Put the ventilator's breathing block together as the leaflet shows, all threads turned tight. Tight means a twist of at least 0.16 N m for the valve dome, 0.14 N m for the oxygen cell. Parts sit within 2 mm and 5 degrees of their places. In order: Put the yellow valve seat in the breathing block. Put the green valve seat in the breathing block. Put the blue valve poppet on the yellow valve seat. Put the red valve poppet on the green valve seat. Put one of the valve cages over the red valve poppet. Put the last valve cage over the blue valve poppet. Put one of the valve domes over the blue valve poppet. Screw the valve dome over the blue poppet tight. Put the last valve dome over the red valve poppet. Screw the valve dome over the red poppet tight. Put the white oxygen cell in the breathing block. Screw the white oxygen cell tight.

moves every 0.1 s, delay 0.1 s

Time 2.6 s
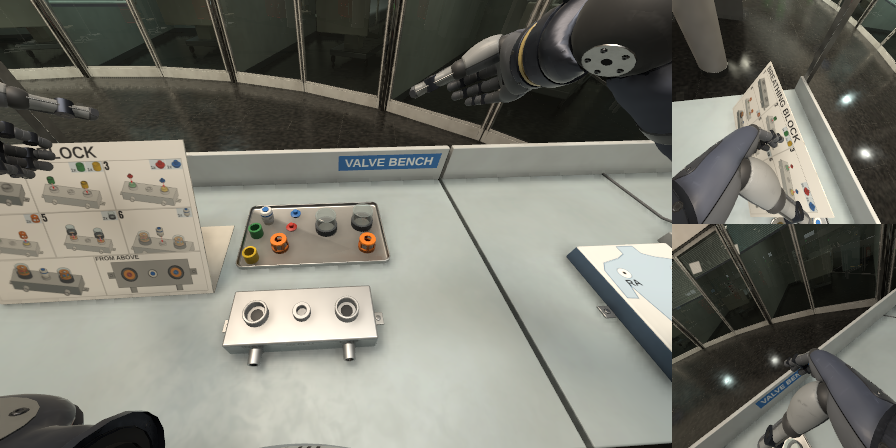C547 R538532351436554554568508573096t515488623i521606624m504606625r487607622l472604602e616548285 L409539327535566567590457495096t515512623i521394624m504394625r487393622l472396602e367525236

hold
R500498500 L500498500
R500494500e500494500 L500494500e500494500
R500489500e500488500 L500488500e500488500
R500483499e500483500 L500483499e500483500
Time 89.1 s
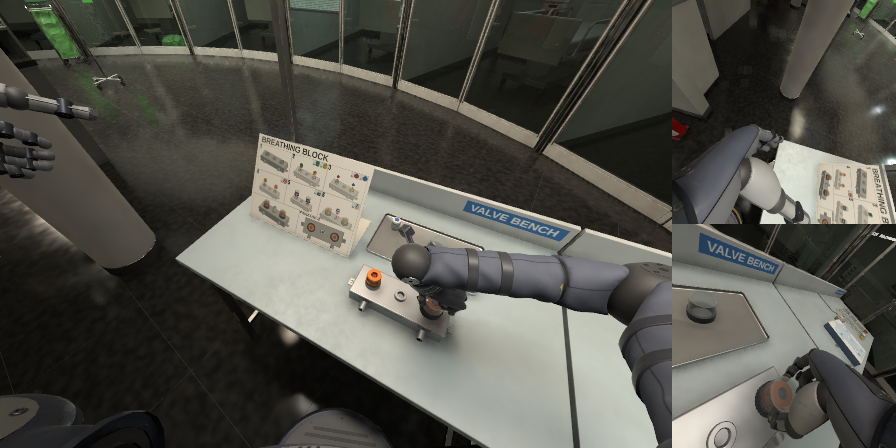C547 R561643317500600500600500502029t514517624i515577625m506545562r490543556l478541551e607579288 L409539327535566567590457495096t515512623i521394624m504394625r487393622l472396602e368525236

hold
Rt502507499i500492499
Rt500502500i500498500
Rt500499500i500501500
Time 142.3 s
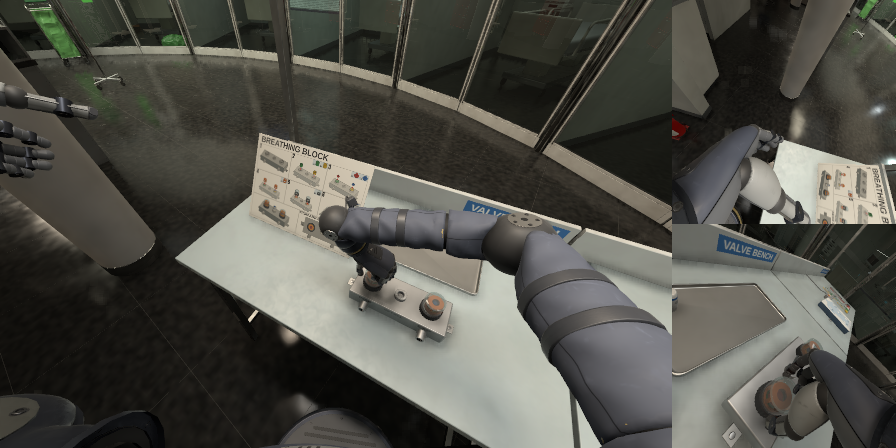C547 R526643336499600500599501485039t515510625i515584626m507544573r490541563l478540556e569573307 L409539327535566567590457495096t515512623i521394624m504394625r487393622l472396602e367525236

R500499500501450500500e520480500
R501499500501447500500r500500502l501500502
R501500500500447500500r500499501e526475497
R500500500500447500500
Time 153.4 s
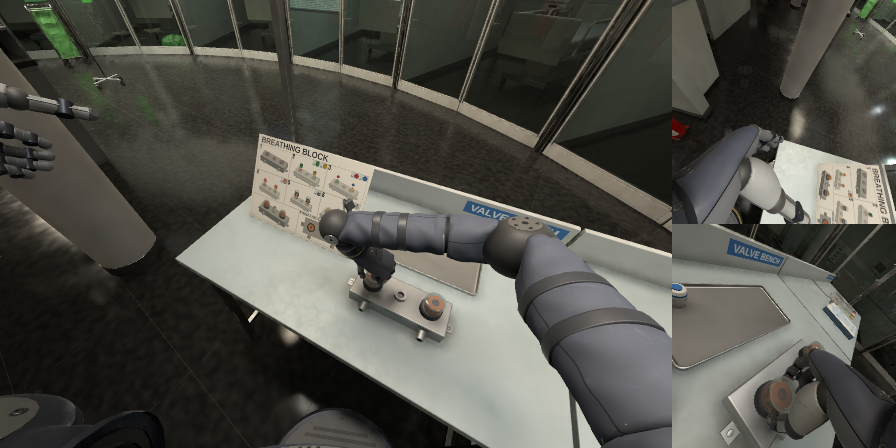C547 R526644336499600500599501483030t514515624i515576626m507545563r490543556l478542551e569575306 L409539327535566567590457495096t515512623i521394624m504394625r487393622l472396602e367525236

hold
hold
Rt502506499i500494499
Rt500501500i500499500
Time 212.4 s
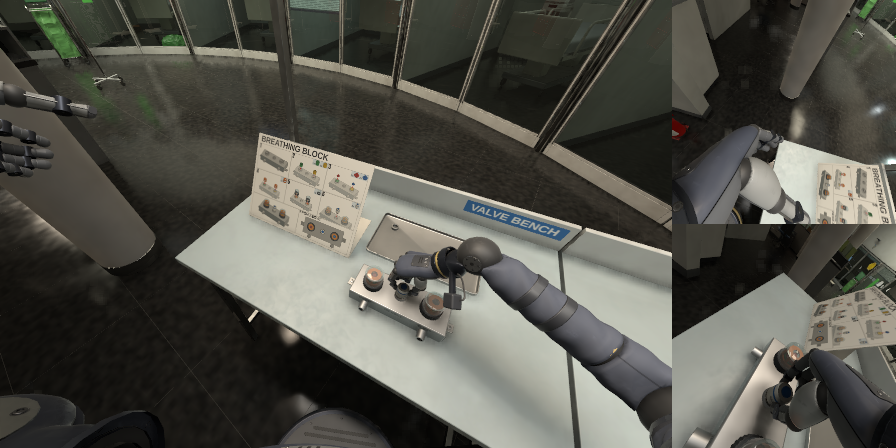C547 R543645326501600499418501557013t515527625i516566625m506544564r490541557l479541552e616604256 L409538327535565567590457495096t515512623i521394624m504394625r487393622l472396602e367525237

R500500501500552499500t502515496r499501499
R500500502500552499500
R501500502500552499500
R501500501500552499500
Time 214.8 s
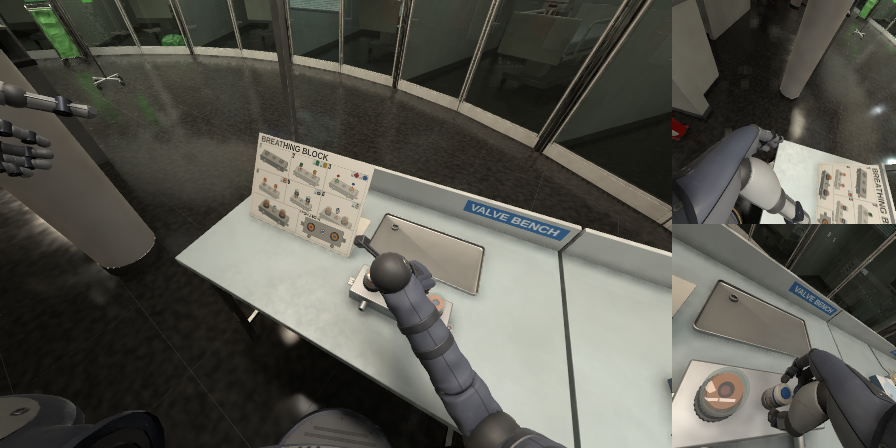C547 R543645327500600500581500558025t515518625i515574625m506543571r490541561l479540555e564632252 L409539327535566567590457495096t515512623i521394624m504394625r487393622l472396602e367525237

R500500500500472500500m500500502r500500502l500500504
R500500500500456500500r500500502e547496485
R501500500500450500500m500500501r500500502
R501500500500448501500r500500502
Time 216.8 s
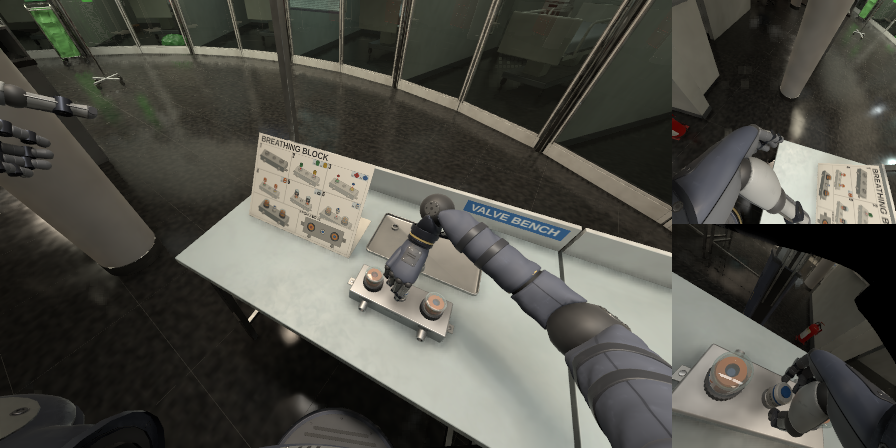C547 R543645326500600500442500419025t515519624i515575625m506543574r490540566l478539559e597598284 L409539327535566567590457495096t515512623i521394624m504394625r487393622l472396602e368526236

hold
hold
hold
Rt500503500i500497500
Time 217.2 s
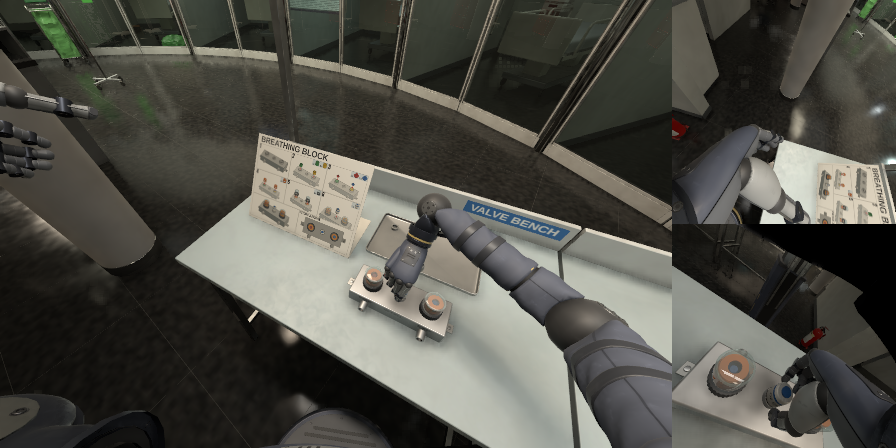C547 R543645326500600500442500418025t515519624i515575625m506543574r490540566l478539559e596598284 L409539327535566567590457495096t515512623i521394624m504394625r487393622l472396602e367526237

Rt500505500i500495500
Ri500495500
Rt500505500i500494500
Rt500504500i500494500
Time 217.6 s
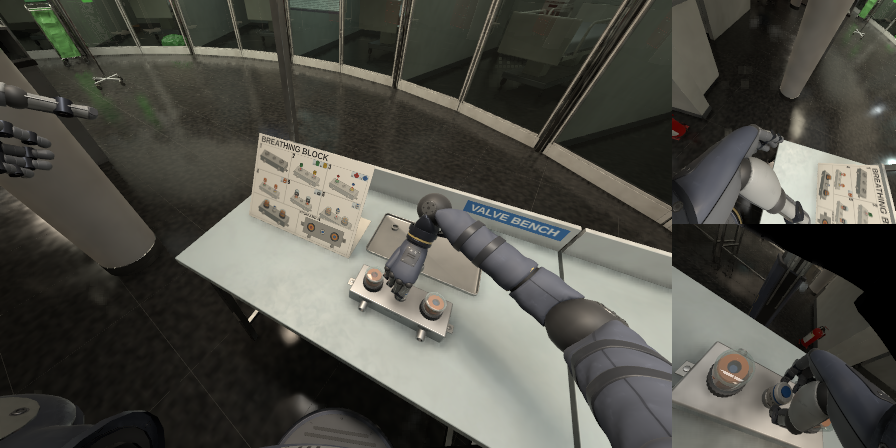C547 R543645326500600500442500419018t515524624i515570626m506543574r490540566l478539559e597598284 L409539327535566567590457495096t515512623i521394624m504394625r487393622l472396602e367526237

Rt500504500i500494500
Rt500505500i500499500
Rt501504499i501494499
Rt501509497i502489497m500500497r500500498l501500498
Rt501514496i502484495r500500497
R500500500500501500500m500500497l501500497
R500500500500517500500m500500497r500500497
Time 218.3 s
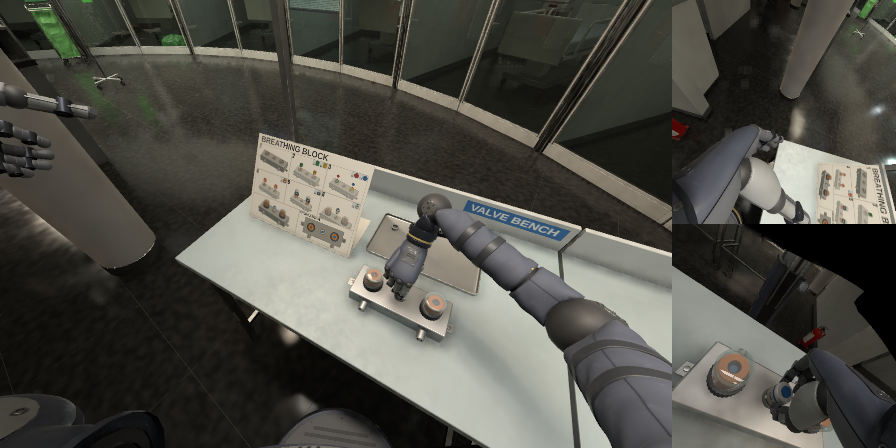C547 R543645326500600500442500419013t515527624i515567626m506543572r490540564l479539558e597598284 L409539327535566567590457495096t515512623i521394624m504394625r487393622l472396602e367526237

R500500500500538500500t501514497m500500497r500500497l500500498
R500500500500548500500m500500497l500500498
R501500500500551500500i502486496m500500497r500500497l500500498e528508465
R501500501500551500500
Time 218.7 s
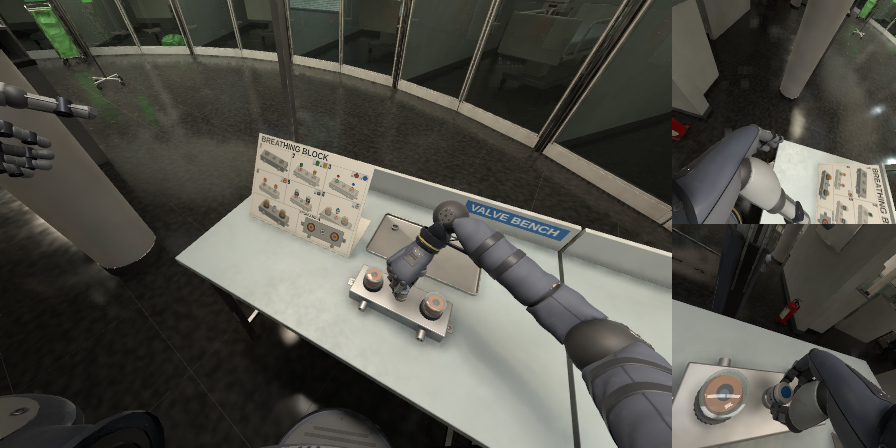C547 R543645326500600500412500453013t515527624i515566625m506543568r490540561l479540555e603602275 L409539327535566567590457495096t515512623i521394624m504394625r487393622l472396602e367526237

R500500501500551500500t502514496m500500497r500501497l500501498
R500500500501551500500
R500500500501551500500
R500500501500551500500m500501498r500501498l500501498
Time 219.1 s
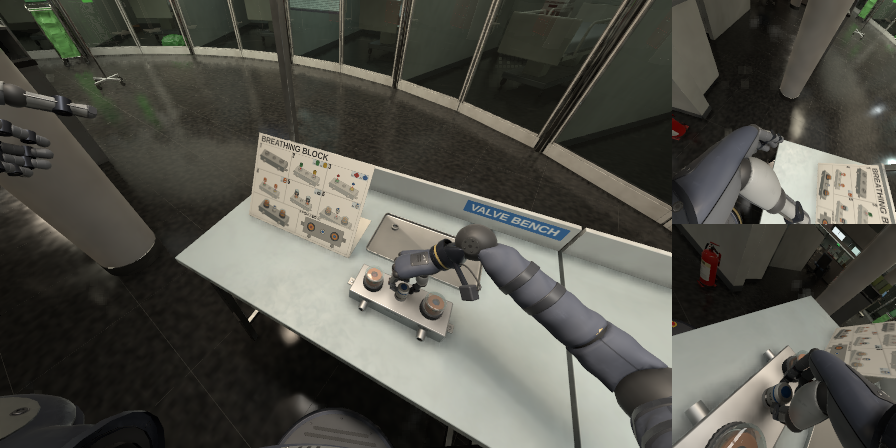C547 R543645326501600500404501528013t515527624i515566625m507543565r490541558l479540553e613604260 L409538327535565567590457495096t515512623i521394624m504394625r487393622l472396602e367525237

R500500501500551500500e492519478
R500500501501551500500
R500500501501552500500m500501499r499501499l500501499
R500500501500552500500
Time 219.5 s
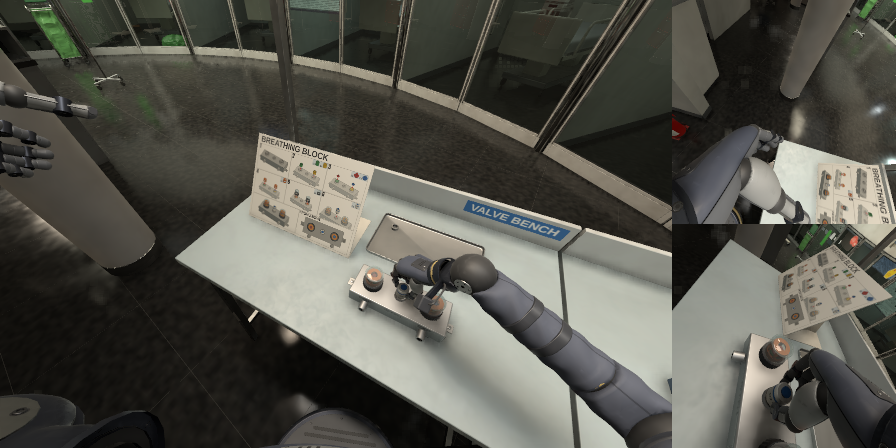C547 R543645327500600500450500587013t515527624i515566625m507544563r490542556l478541551e611612250 L409539327535566567590457495096t515512623i521394624m504394625r487393622l472396602e367525237

R501500501500552499500
R501500501500552499500
R500500501500551499500
R500500500499545499500
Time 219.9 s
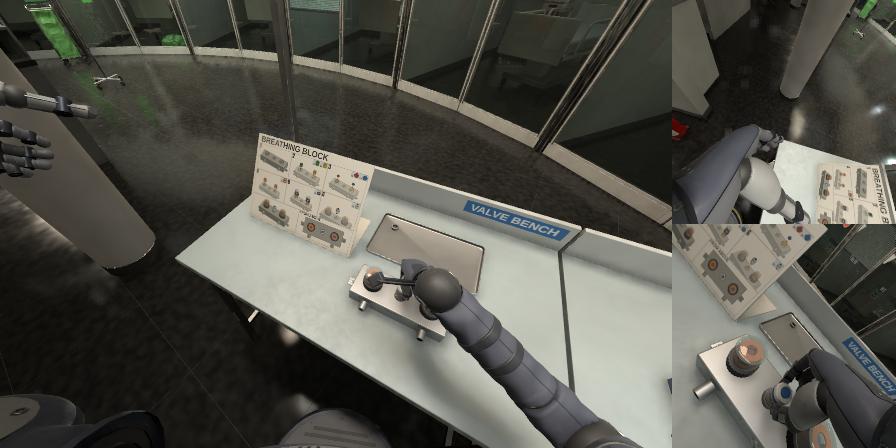C547 R543645327499600500525500597014t515526624i515565625m507545563r490542556l478542551e592625250 L409539327535566567590457495096t515512623i521394624m504394625r487393622l472396602e367525237

R500500500499537499500
R500499501500532499500e455509508
R500499500500524499500e453510498
R500500500499511499500
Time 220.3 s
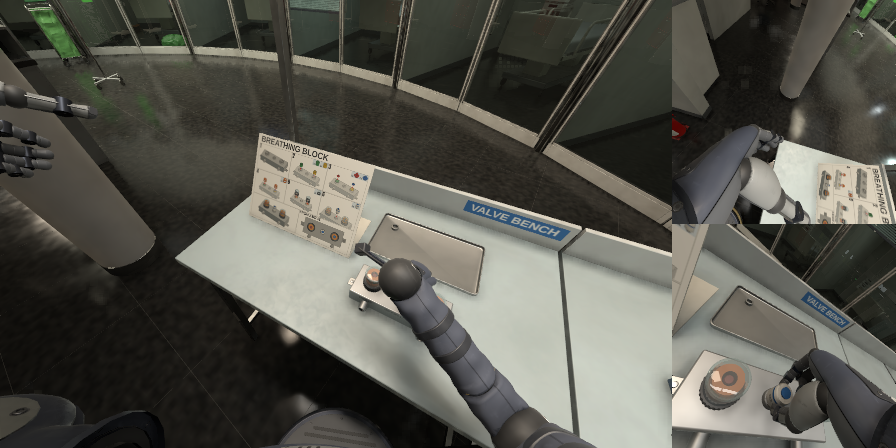C547 R543645327499600501575500566014t514526624i515565625m507545563r490542556l478542551e572631253 L409539327535566567590457495096t515512623i521394624m504394625r487393622l472396602e367525237

R500500500
hold
R501500500500500500500
Rt502508498i501494498
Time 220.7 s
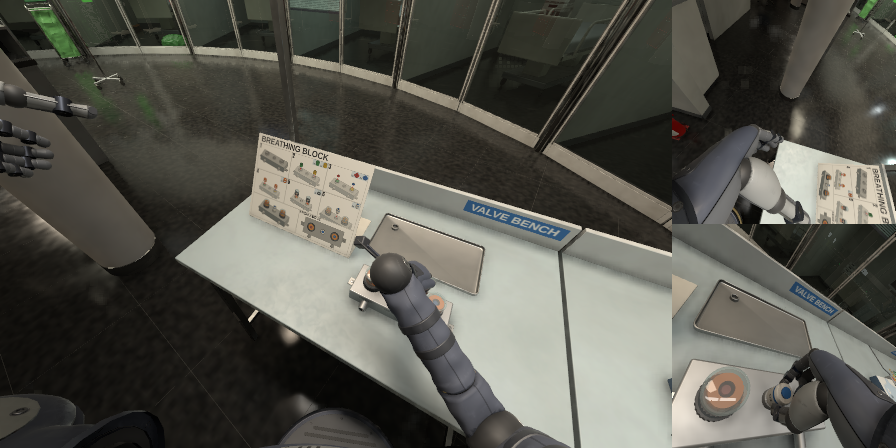C547 R543645327500600500581500559014t514526624i515565625m507545563r490542556l478542551e565632253 L409539327535566567590457495096t515512623i521394624m504394625r487393622l472396602e367525237

Rt499500500i500501500
Rt500499500i500502500
Rt500497500i500503500
R500500500t500497500i500504500
Rt500494500i500506500m500499503r500499502l500499501
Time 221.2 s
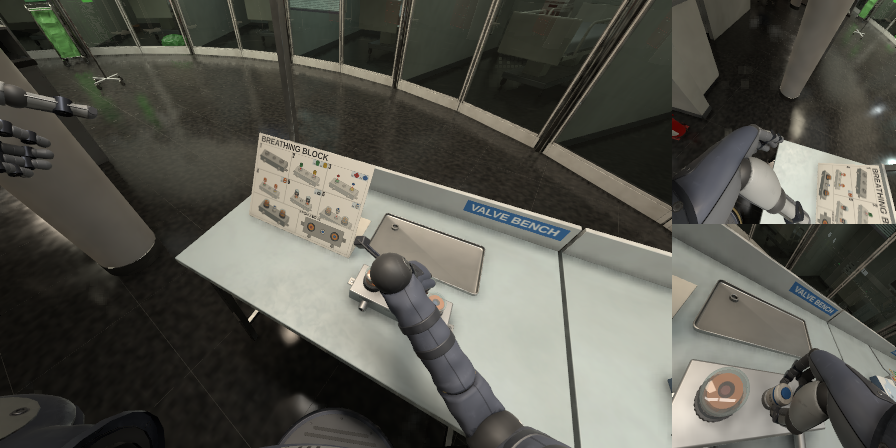C547 R544645327500600500581500558018t514523624i515567625m507545563r490542556l478542551e565632253 L409539327535566567590457495096t515512623i521394624m504394625r487393622l472396602e367525237

Rt501496500i500505500m500499506r500498506l501498505
Rt501498500i500504500r500499505l500499503
Rm500500506l501498505
Rm500500506r500500502l500500503
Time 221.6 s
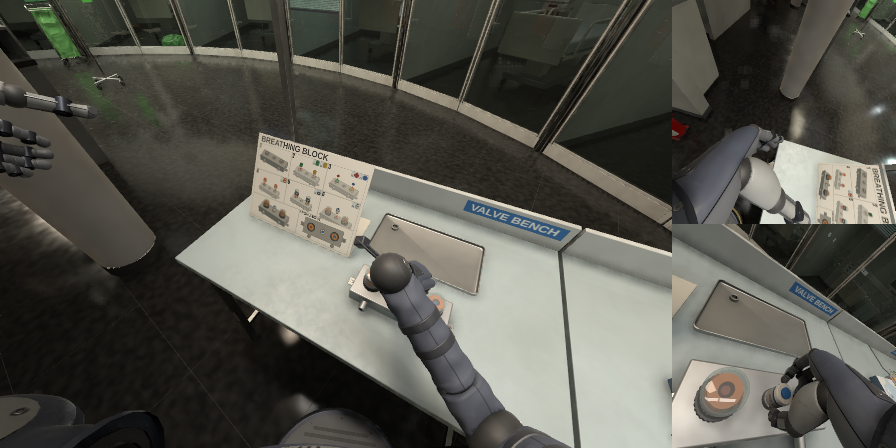C547 R543645327500600500581500558025t515519624i515573625m507544568r490540560l478540554e565632253 L409539327535566567590457495096t515512623i521394624m504394625r487393622l472396602e367525237

R500500500500489500500r500500502
R500500500500468500500r500500502l500500502
R501500500500454500500m500500501r500500502
R501500499500449500500r500500502
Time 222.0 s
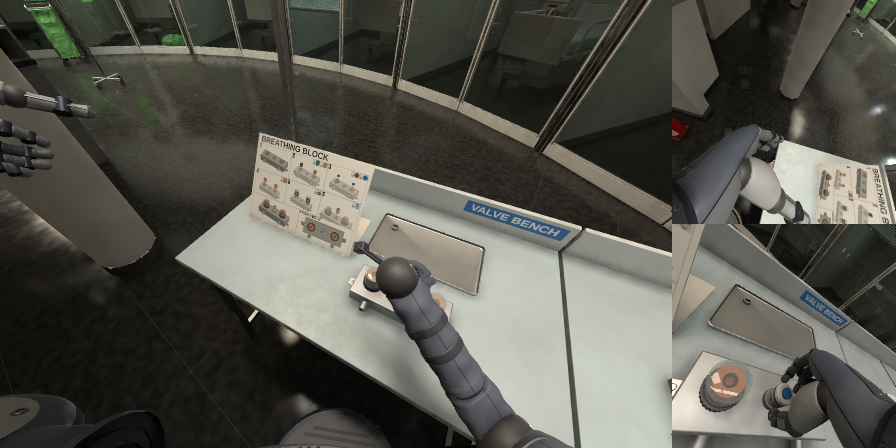C547 R544645327500600500566500575025t515519624i515574625m507544573r490541563l478540557e571632250 L409539327535566567590457495096t515512623i521394624m504394625r487393622l472396602e368525236

R500500499500448501500r500500502l501500501
R499499500500449501500m500500501r500500502
R499499500500449501500
R500499500500448501500l500499501
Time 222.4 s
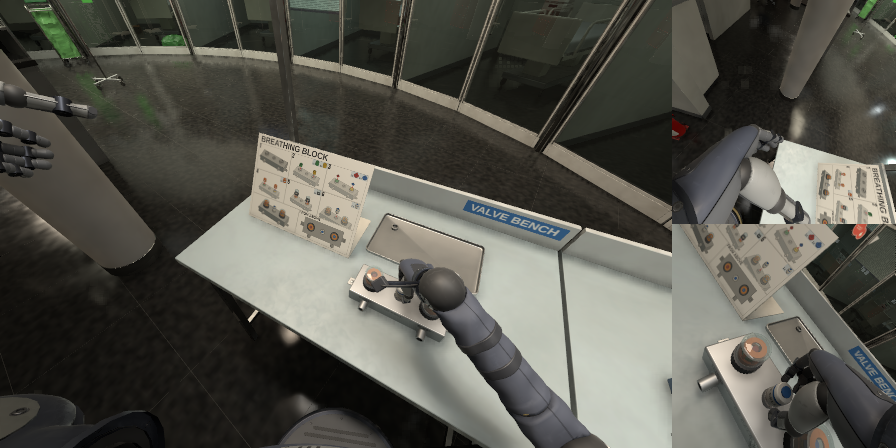C547 R543645327501600499496501600025t515519624i515574625m507544574r490541565l479540559e593626246 L409539327535565567590457495096t515512623i521394624m504394625r487393622l472396602e367525237

R501499500500449501500
R501499500500449501500
R500500500499449501500
R500500501499449501500e504483529
